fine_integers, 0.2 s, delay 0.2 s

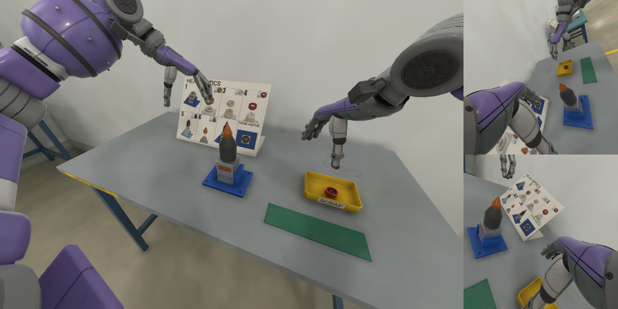R 563 30 1017, 0 0 -100, 77 64 0, 96, tips 15 -12 123, 21 106 124, 4 107 125, -13 107 121. L 508 396 1083, 0 0 -100, -71 71 0, 96, tips 15 12 123, 21 -104 125, 4 -106 125, -12 -107 122. Base. Camera 187 46 1226, 68 43 -59, 53 -85 0
56301,3029,101680,13276,28439,7,9600,1494,-1204,12269,2132,10579,12393,414,10655,12538,-1266,10704,12123,50823,39624,108311,11999,-28998,-25,9600,1514,1246,12272,2130,-10420,12474,388,-10596,12484,-1236,-10670,12158,0,0,0

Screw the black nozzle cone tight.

done
